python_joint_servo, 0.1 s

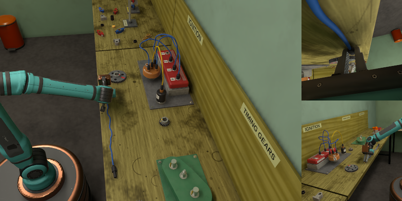R joints -14 -10 130 57 58 -104, 496 274 849, 5 74 -67, -100 6 0, 15. Camera 513 -836 1884, 16 69 -71, 98 -19 3
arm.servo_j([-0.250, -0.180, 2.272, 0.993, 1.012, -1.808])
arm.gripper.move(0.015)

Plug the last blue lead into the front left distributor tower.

arm.servo_j([-0.286, -0.186, 2.181, 0.835, 1.063, -1.677])
arm.gripper.move(0.000)
